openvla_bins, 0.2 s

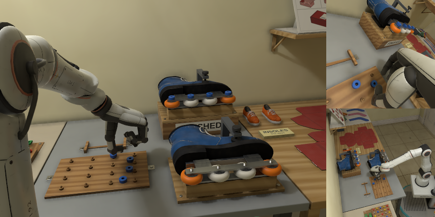R -113 137 902, 5 92 38, 80 -27 54, 19, tips 24 38 155, 24 95 156, 9 62 105, -14 57 94, -30 55 84. Base. Camera 516, -5 -92 -38

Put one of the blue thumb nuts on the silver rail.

128 130 129 128 128 128 35 128 128 128 128 128 128 128 128 128 128 128 128 128 128 128 128 128 128
